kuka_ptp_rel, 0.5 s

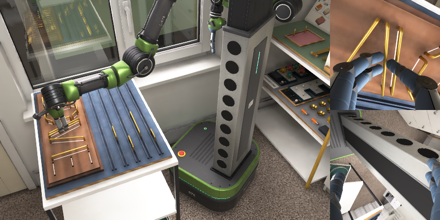R joints 0 -51 143 -160 92 3, 66 -144 911, -65 27 -71, -76 -20 62, 126, tips 0 -75 146, 12 74 147, -12 74 147. L joints 71 26 69 43 -90 96, 336 714 854, 6 -1 -100, 97 -25 6, 4, tips 0 11 145, 12 -11 147, -12 -10 147. Torso joints 661. Base. Camera -614 1145 1754, 49 -56 -67, -78 -62 -5

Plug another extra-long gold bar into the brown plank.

R: PTP_REL {A1 -0.07, A2 0.01, A3 0.00, A4 -0.01, A5 -0.01, A6 0.07}
L: PTP_REL {A1 0.06, A2 0.01, A3 0.29, A4 0.01, A5 -0.27, A6 0.17}
L: GRIP(11.8)
L: SET_thumb({thumb_x 0.0, thumb_y 3.3, thumb_z 0.2})
L: SET_index({index_x 0.0, index_y -3.1, index_z 0.1})
L: SET_middle({middle_x 0.0, middle_y -3.7, middle_z 0.1})
